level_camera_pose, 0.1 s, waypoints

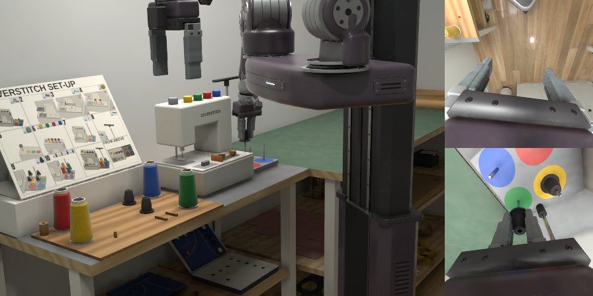R 69 433 2071, -7 99 11, -85 0 -53, 26. L -87 104 1090, 0 100 0, 63 0 -78, 94. Base. Camera 537, -1 23 97, 100 3 0
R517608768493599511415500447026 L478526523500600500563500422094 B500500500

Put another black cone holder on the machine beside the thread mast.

R517610768492599511415499447001 L478526522500600500562500421094
